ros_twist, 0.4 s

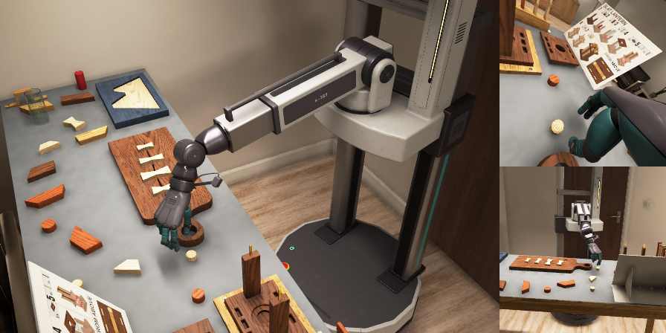R 727 -14 74, -2 -1 -100, 92 39 -2, 43, tips 15 18 122, 24 77 123, 6 76 123, -9 32 78, -18 32 70. Base. Camera 1156 814 1018, -50 -61 -61, -76 64 -2

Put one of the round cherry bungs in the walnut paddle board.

twist: {linear: {x: 0.089, y: 0.230, z: -0.006}, angular: {x: 0.00, y: -0.01, z: 0.74}}
gripper: {position: 0.045}
thumb: {thumb_x: 0.000, thumb_y: 0.000, thumb_z: 0.000}
index: {index_x: 0.000, index_y: 0.000, index_z: 0.000}
middle: {middle_x: 0.000, middle_y: 0.000, middle_z: 0.000}
ring: {ring_x: 0.000, ring_y: 0.000, ring_z: 0.000}
little: {little_x: 0.000, little_y: 0.000, little_z: 0.000}
cmd_vel: {linear: {x: 0.000, y: 0.000}, angular: {z: 0.000}}
